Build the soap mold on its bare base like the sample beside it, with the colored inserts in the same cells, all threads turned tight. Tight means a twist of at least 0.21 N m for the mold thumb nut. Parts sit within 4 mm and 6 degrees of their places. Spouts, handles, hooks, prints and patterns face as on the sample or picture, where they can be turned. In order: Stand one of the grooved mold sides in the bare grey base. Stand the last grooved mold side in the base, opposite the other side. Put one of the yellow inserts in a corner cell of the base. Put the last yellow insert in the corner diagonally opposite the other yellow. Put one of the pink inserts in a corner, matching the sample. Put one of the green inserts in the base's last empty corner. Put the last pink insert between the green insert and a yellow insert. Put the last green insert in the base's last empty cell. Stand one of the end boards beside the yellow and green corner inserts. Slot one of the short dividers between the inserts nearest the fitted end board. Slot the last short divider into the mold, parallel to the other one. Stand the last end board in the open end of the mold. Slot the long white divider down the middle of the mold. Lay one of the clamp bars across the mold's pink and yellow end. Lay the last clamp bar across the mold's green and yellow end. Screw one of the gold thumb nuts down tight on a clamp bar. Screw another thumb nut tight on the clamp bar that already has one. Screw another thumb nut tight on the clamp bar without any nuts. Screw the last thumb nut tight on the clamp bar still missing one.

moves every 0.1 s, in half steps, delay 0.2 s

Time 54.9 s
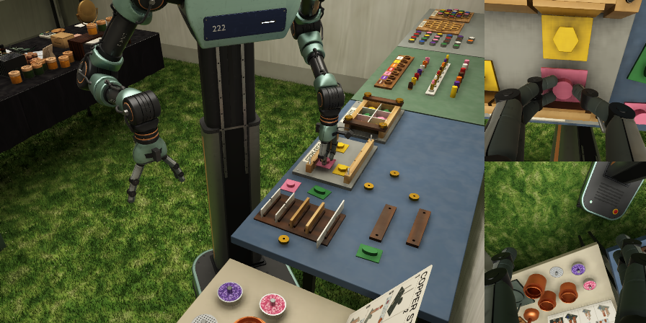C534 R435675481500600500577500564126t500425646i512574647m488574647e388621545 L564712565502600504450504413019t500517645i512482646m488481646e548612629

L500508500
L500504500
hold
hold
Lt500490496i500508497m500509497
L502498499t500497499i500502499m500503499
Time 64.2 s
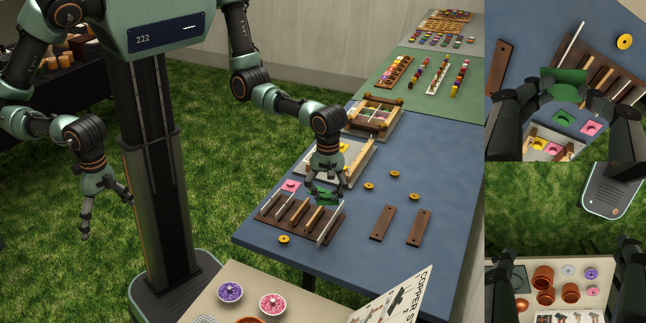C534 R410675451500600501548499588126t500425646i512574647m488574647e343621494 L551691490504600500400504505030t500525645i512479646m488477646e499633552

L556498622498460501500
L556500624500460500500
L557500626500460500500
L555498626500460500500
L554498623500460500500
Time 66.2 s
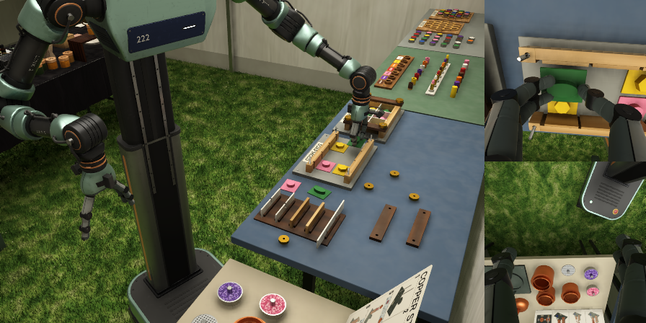C534 R410675451500600500548500588126t500425646i512574647m488574647e343621494 L594705588502600503451504413030t500525645i512479646m488477646e531609618

hold
L498502501498500501500
L498506501496500502500
L498514501496498502500
L498522501
L498526501
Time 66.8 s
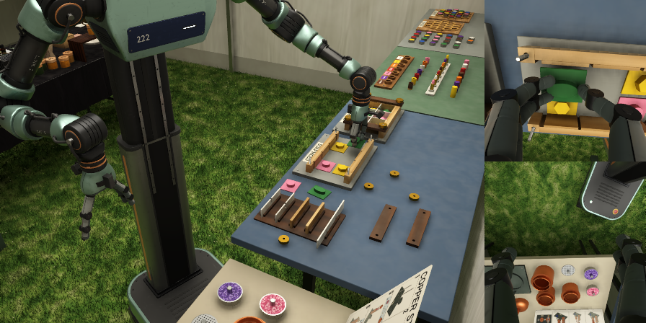C534 R410675451500600500548500588126t500425646i512574647m488574647e343621494 L594706588502600502451503413030t500525645i512479646m488477646e531609618

L498526501
L498524501
L497518499500500500500
L497514499
L498508501
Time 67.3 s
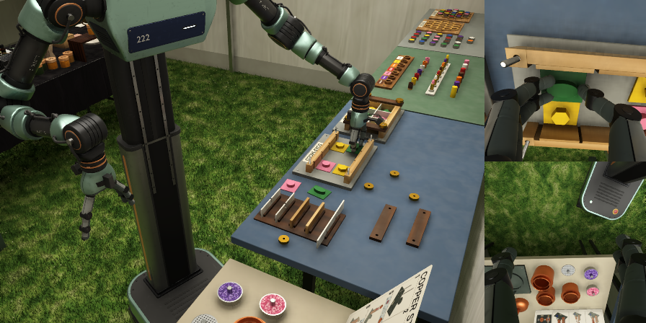C534 R410675451500600500548500588126t500425646i512574647m488574647e343621494 L594713588501600501452501412030t500525645i512479646m488477646e530614612

L498504501
hold
hold
hold
L498498501
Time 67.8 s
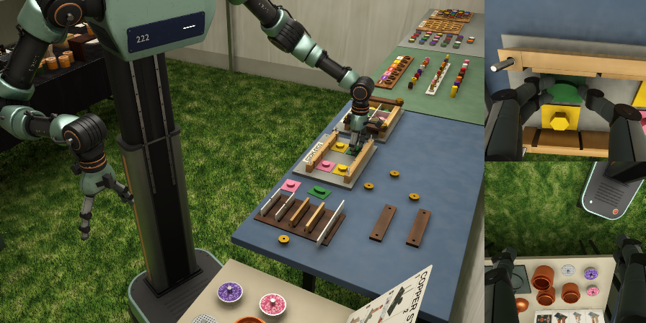C534 R410675451500600500548500588126t500425646i512574647m488574647e343621494 L594715588501600501452501412030t500525645i512479646m488477646e530615610

L498496501
L498494501500502500500
L498496501500504500500
L498498501
hold
L500500500
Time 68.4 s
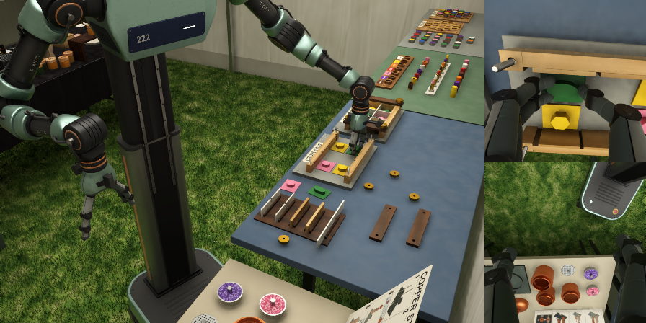C534 R410675451500600500548500588126t500425646i512574647m488574647e343621494 L594714588501600501450501413030t500525645i512479646m488477646e530615611

hold
L498500501
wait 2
Lt500474489i500516494m500519494
L498498501t500486495i500507498m500509498
L498496501t500500499i500496500m500498500
L498494501t500505500i500492501m500494501
L498486501t500506500i500492501m500494501
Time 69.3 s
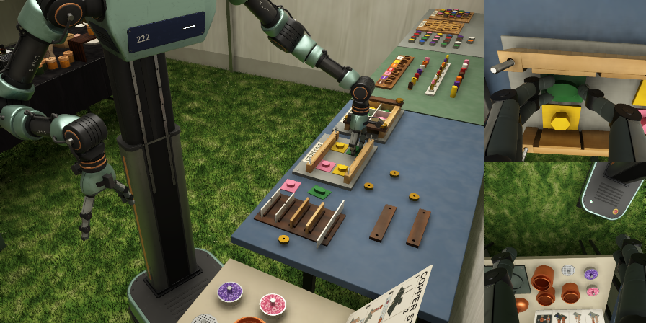C534 R410675451500600500548500588126t500425646i512574647m488574647e343621494 L594715588501600501450501413031t500525645i512478646m488476646e530615610

L497472499t500503501i500496501m500498501
L491444495t500499500i500500501m500501500
L479422487i500502500
L449430467t500498500i500502500
L422452448500500500500
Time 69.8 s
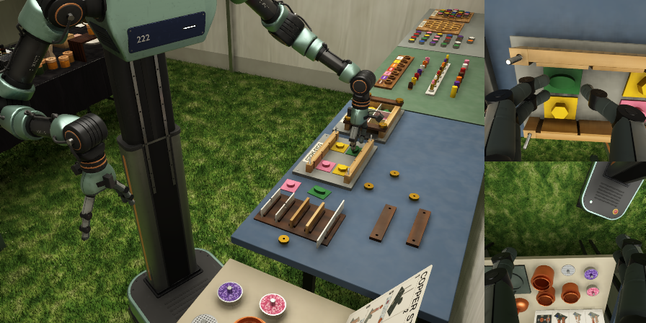C534 R410675451500600500548500588126t500425646i512574647m488574647e343621494 L593704586501600501450502413039t500528645i512472647m488473647e531608619

L406476437500498500500
L404490432
L402498431500498500500
L401498429
L400498432
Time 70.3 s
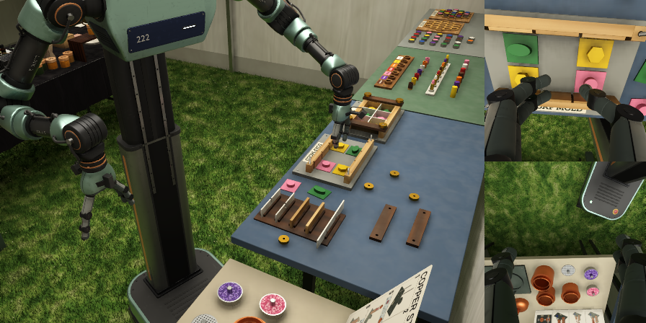C534 R410675451500600500548500588126t500425646i512574647m488574647e343621494 L573698572502600502451502413037t500527646i512473647m488473647e527605626

L402498431501498502500
L402500431
L404500432
L408510435502500499500
L414524441502498499500
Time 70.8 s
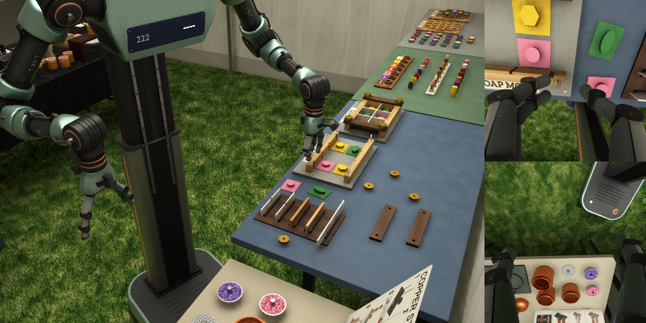C534 R410675451500600500548500588126t500425646i512574647m488574647e343621494 L547698553501600502452503412037t500527646i512473647m488473647e508622619

L439542458
L467556477
L488550492
L498532501
L501514502
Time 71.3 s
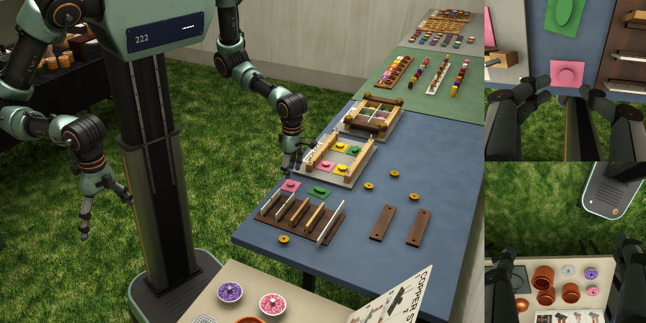C534 R409675451500600500548499588126t500425646i512574647m488574647e343621494 L531708541502600504453504412037t500527646i512473647m488474647e484634603

hold
hold
hold
hold
L501512502
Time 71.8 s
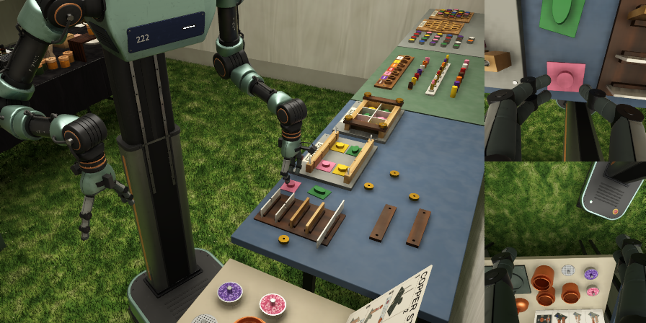C534 R410675451500600500548500588126t500425646i512574647m488574647e343621494 L531711541502600503453504412037t500527646i512473647m488474647e483634601

L502526504
L501530502
L500528500t500496500i500505500m500504500
L500520500t500489500i500512500m500512500
L498512501t500492498i500507499m500506499
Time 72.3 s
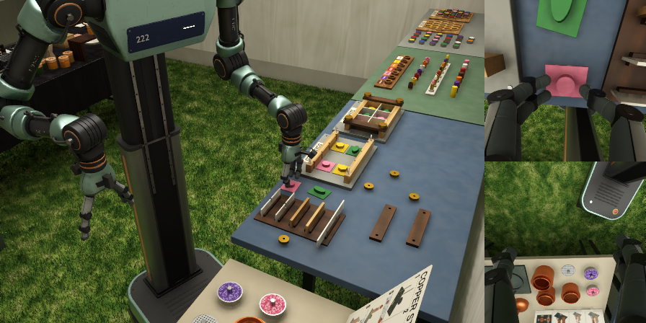C534 R410675451500600500548500588126t500425646i512574647m488574647e343621494 L531716542502600503453504412037t500527646i512473647m488474647e483635600

Lt500498500i500503500m500502500
L499502503t500498499i500503499m500503499
Lt500487496i500511497m500511497
Lt500477490i500520492m500520493
Lt500470485i500525489m500524490
L499492503t500472486i500523490
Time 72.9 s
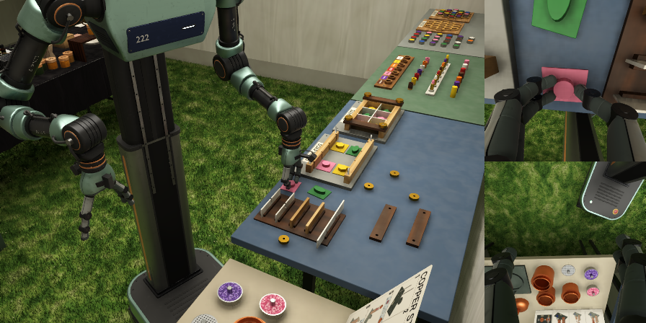C534 R410675451500600500548500588126t500425646i512574647m488574647e343621494 L531718541502600503453504412021t500519645i512481647m488481646e483635599

L499476503t500474487i500521491m500521491
L501444502t500476488i500520492
L503418503t500477489i500519492m500520492
L515412509
L532426519t500478490i500518493m500519493
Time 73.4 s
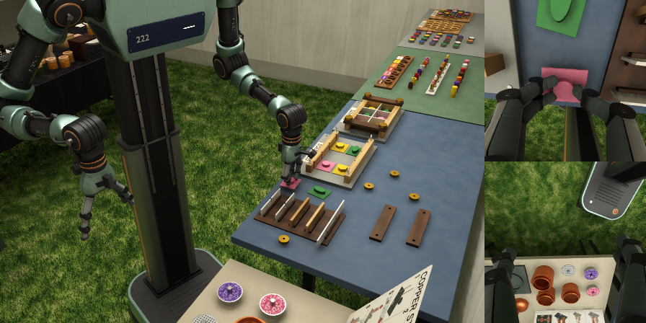C534 R410675451500600500548500588126t500425646i512574647m488574647e343621494 L531710542502600503453504412018t500517644i512483646m488482646e484634602

L566454539500502500500
L599480554
L616496564500502500500
L621498566500502500500
L617500568500502500500
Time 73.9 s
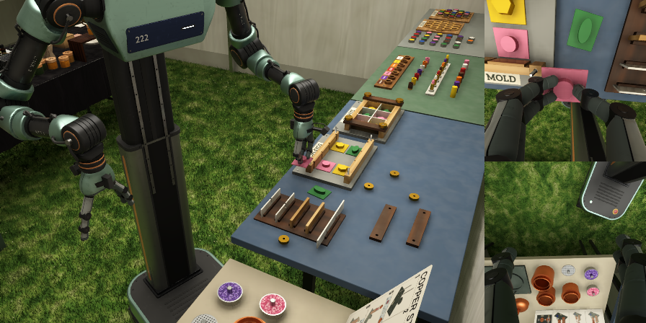C534 R410675451500600500548499588126t500425646i512574647m488574647e343621494 L547697551502600503452504412018t500517644i512483646m488482646e507624616

L619504567500502500500
L611518562t500479490i500517493
L600532558499502498500
L572532541
L538524523
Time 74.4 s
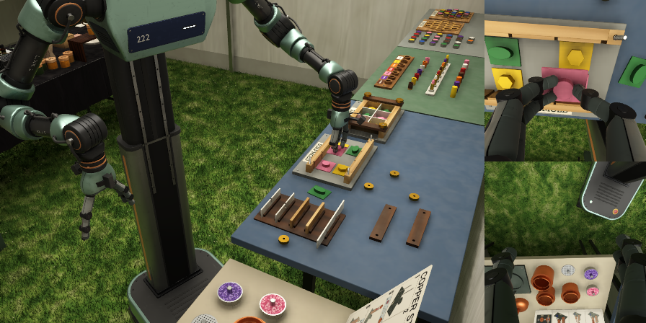C534 R410675451500600500548500588126t500425646i512574647m488574647e343621494 L575699567501600503451503413018t500517644i512483646m488482646e524613620

L513512510
L502502504
hold
hold
hold
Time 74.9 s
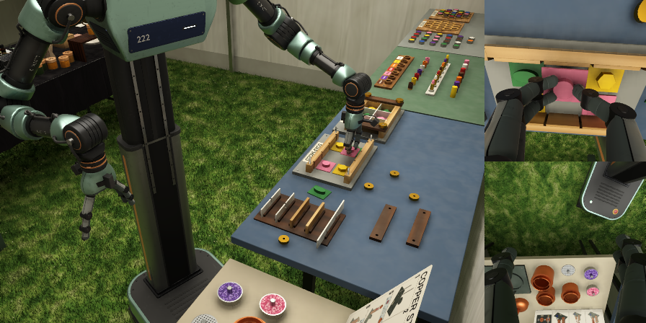C534 R410675451500600500548500588126t500425646i512574647m488574647e343621494 L586705573502600503450503413018t500517644i512483646m488482646e527614615

hold
L497498499
hold
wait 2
L497504499
L497510499
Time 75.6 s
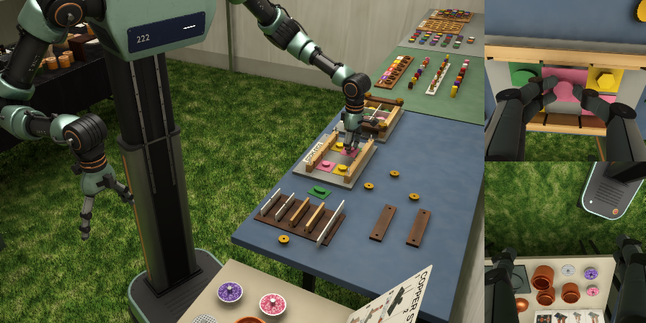C534 R410675451500600500548500588126t500425646i512574647m488574647e343621494 L586705573502600503450504413018t500517644i512483646m488482646e527614615

L498518501
L498524501
L498526501
L498526501
L500520500
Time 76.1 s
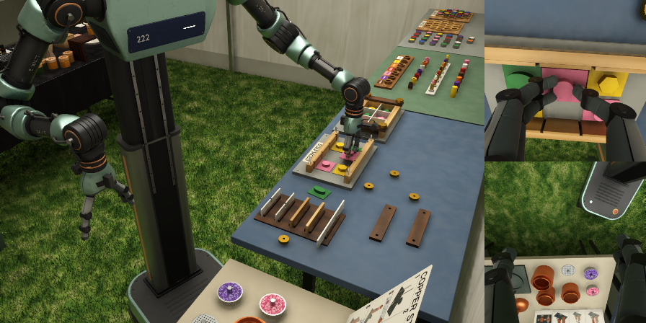C534 R410675451500600500548500588126t500425646i512574647m488574647e343621494 L586709573502600503450504413018t500517644i512483646m488482646e526617613

L497516499
L498512501
L498506501
hold
L498500501
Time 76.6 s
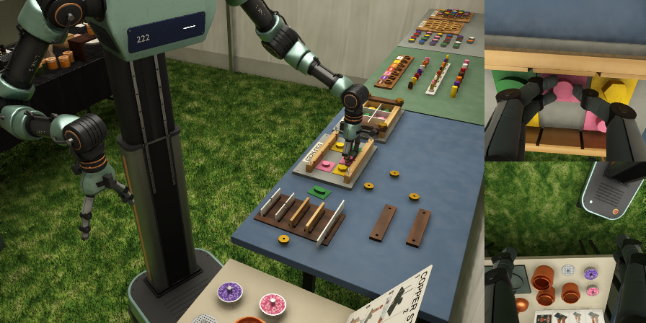C534 R410675451500600500548500588126t500425646i512574647m488574647e343621494 L586715572502600503450504413018t500517644i512483646m488482646e525620609

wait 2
Lt500489496i500509497m500510496
L498498501t500501500i500501500m500501500
L498496501t500502500i500499500m500499500
L498494501t500502500i500497500m500497500
L500486500t500503500i500496500m500496500
L498472501500502500500t500499500i500500499m500500499
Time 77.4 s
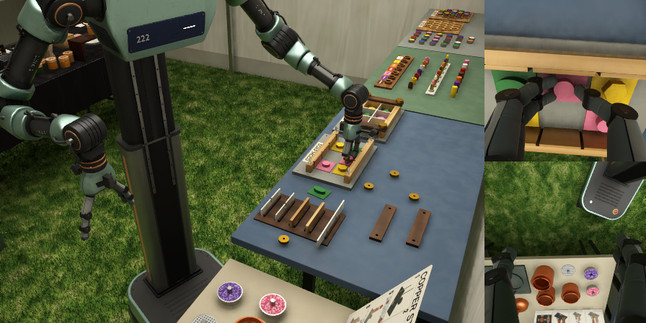C534 R410675451500600500548500588126t500425646i512574647m488574647e343621494 L585714572502600503450504413022t500520645i512482647m488481647e524620609

L493446494500510500500t500508500i500491500m500492500
L483426485500522500500t500509500i500491500m500491500
L467432462500550500500i500491500
L447456442500576500500t500505500i500495500
L437478427500594500500
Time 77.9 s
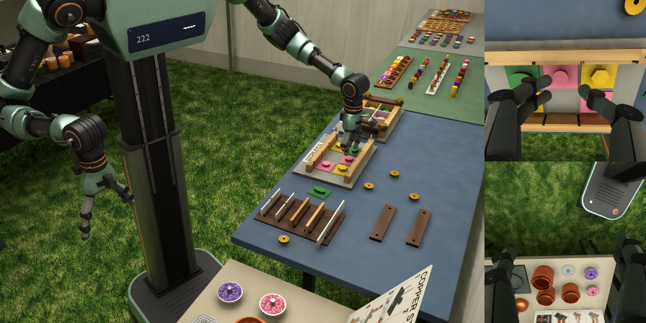C534 R410675451500600500548500588126t500425646i512574647m488574647e343621494 L584702570503600503440504420038t500528645i512473646m488473646e526615615

L435494423501598502500
L434498419501602502500
L434500419500604500500
L435508423500602500500
L436520425500598500500
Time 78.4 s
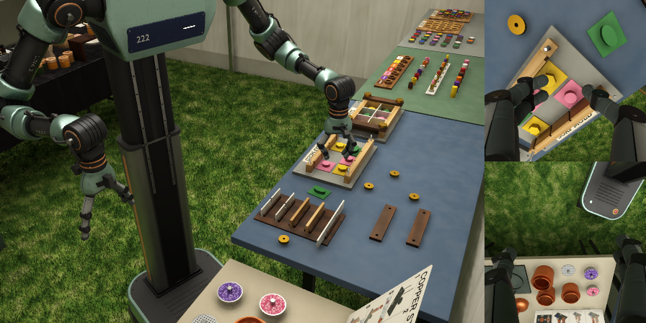C534 R410675451500600500548500588126t500425646i512574647m488574647e343621494 L567699550504600500400504494044t500531645i512470646m488470646e518622612

L442540435500586500500
L456554451500566500500
L476548473500538500500
L491532489500518500500
L498512501
